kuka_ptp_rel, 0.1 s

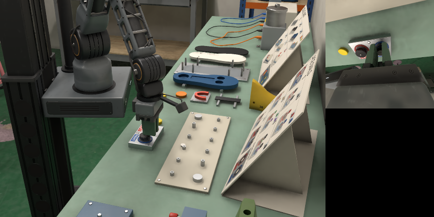R joints 55 24 119 0 37 -40, 285 -323 906, 0 0 -100, -26 -96 0, 14. Torso joints 502. Base. Camera 344 -1276 1469, -2 89 -46, 100 2 -1

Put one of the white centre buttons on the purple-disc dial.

PTP_REL {A1 0.12, A2 -0.10, A3 0.26, A4 -0.03, A5 -0.15, A6 -0.10}
GRIP(7.8)
